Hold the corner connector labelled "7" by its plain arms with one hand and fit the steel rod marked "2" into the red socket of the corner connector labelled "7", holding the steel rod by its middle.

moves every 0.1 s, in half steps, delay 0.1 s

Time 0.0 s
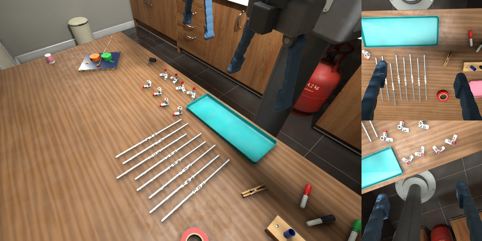C548 R512569410500600500453500588124e491521490 L538565328500600500548500412124e604509277

hold
R498504496500502500500 L490508500500492500500
R496510489500506500500 L476518498500478500500
R494518479501512498500 L456534498500456500500
R490526471500518497500 L441544496500432500500
R486534460501528496500 L433552497500414500500
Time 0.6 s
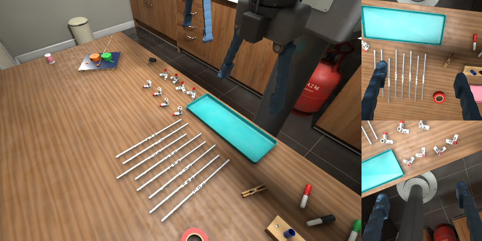C548 R511571408501600500457500590124e491522488 L533569328500600500562500422124e601511278

R482542452499538494500 L430554495499400502500
R480550445499548494500 L431554496499394502500
R481554441498556493460 L436550497499392502500
R479554440498562493460e506564458 L438548497499392502500
R479552440496564492460 L441546496499392502460
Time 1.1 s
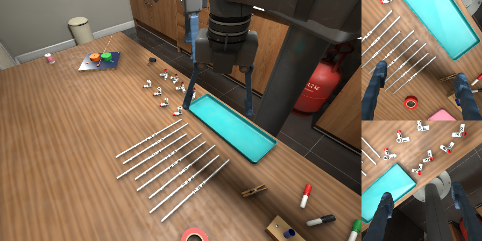C548 R507581397506600499489501599095e491530479 L518580328501600500599499488124e589520282

R479552440495564493460 L443544495500392503460e461554523
R479552440495564493460 L444542496500392503460e463556524
R479552440494564495471 L444544496499392502500
R478552438492566494500 L444544499499392502460
R478554438491564495500 L443544498499392502460
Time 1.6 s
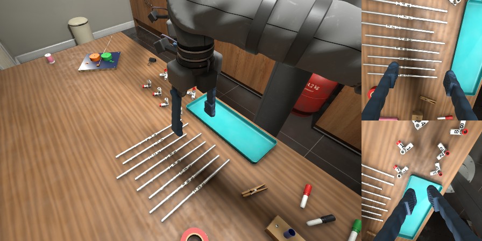C548 R502593384510599493538503592021e493544471 L505590327501600500576499565076e580531288

R478558438493560497500 L441544496499390502460
R480560445493552499500e519546474 L440546495499390502460
R484562453493542499500e515536481 L438548497499392502481
R486556466494528501500e509522489 L436552497499392502500e457536547
R492548475e508516491 L430558497499392502500e453524552
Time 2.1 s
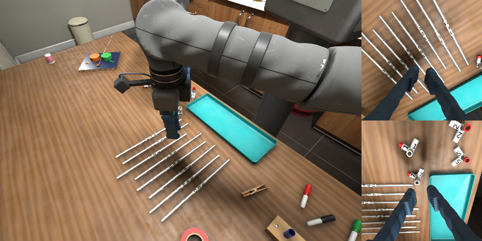C548 R498606372508599485572505569021e497555464 L492600326501600501502499600012e571541296

R494536485497506500500e505512494 L431566496499400502500e452522554
R495528491 L434574496499412502500e454520558
R497516495 L447572496497438503500
L461558497497466503500
L477536500
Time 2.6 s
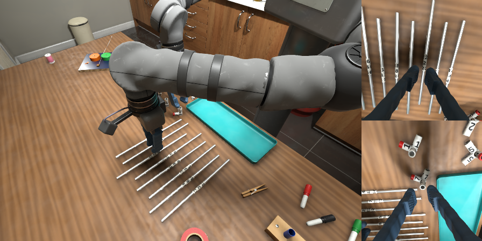C548 R496613369507598483575506566021e498558462 L478616326501600501440500580012e560546309

L490516500
hold
L500502500
hold
hold
R500508500 L500506500
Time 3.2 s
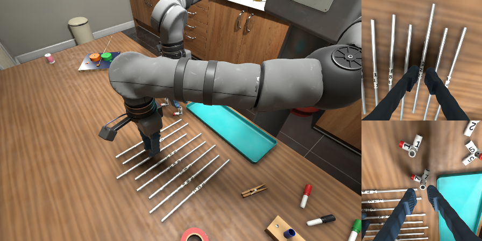C548 R497613369507598483575506566021e498558463 L476619326500600500438500579012e559548312

R500518500 L500518500
R502530501 L500528500
R502536501 L500536500
R500534500 L500534500
R500526500 L500528500
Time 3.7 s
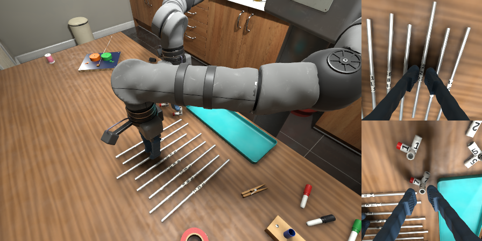C548 R497617369507598483575506566021e499560463 L476623326500600500438500579012e559550313

R501520498 L499520502
R500516500 L500514500
R500512500 L500512500
hold
hold
